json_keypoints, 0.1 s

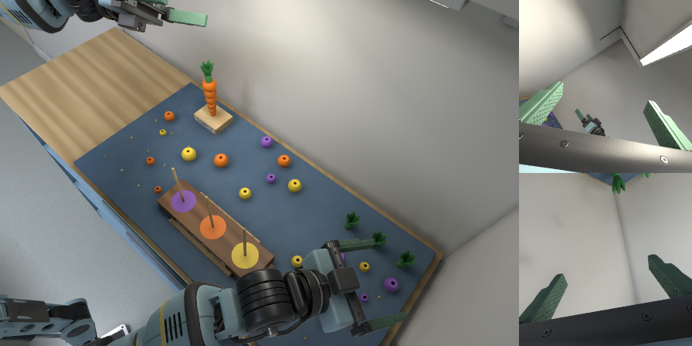R 712 -299 215, 93 -23 -29, 24 97 1, 110. L 594 184 444, 63 -77 12, -60 -38 71, 110. Base. Camera 449 -342 774, 27 47 -84, 88 -47 3
{"right": {"points": [600.3, -271.7, 250.7, 696.1, -362.0, 215.0, 727.2, -235.8, 215.7]}, "left": {"points": [518.1, 275.9, 429.6, 555.1, 159.2, 489.8, 632.7, 208.8, 398.0]}, "base": [0.0, 0.0, 0.000]}

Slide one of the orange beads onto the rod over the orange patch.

{"right": {"points": [600.4, -271.6, 250.7, 696.1, -362.0, 214.9, 727.3, -235.8, 215.6]}, "left": {"points": [511.5, 289.7, 416.6, 530.2, 158.9, 450.8, 627.0, 221.8, 391.1]}, "base": [0.1, -0.1, 0.000]}
